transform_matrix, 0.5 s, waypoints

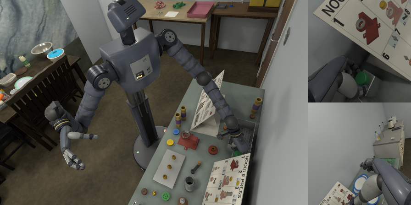R 400 -438 1384, 70 56 -44, 63 -77 1, 96, tips 15 -12 123, 21 106 124, 4 106 125, -13 107 122, -28 104 102. L 681 200 896, 0 0 -100, -99 10 0, 23, tips 16 -20 124, 14 -74 125, 7 -44 67, -10 -39 59, -22 -39 54. Base. Camera 850 -358 1963, -59 31 -74, 60 78 -15
right matrix: 0.330 0.633 0.700 0.400 0.287 -0.774 0.565 -0.438 0.899 0.014 -0.437 1.384; gripper: 0.096; thumb: 0.015 -0.012 0.123; index: 0.021 0.106 0.124; middle: 0.004 0.106 0.125; ring: -0.013 0.107 0.122; little: -0.028 0.104 0.102
left matrix: -0.104 -0.995 -0.004 0.681 -0.995 0.104 0.004 0.200 -0.004 0.005 -1.000 0.896; gripper: 0.023; thumb: 0.016 -0.020 0.124; index: 0.014 -0.074 0.125; middle: 0.007 -0.044 0.067; ring: -0.010 -0.039 0.059; little: -0.022 -0.039 0.054
base: 0.000 0.000 0.000

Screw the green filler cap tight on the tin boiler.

right matrix: 0.330 0.633 0.700 0.400 0.286 -0.774 0.565 -0.438 0.899 0.014 -0.437 1.384
left matrix: 0.690 -0.724 -0.001 0.681 -0.724 -0.690 0.001 0.200 -0.001 0.000 -1.000 0.896; gripper: 0.024; thumb: 0.015 -0.022 0.124; index: 0.015 -0.072 0.125; middle: 0.006 -0.044 0.075; ring: -0.010 -0.040 0.066; little: -0.021 -0.039 0.059
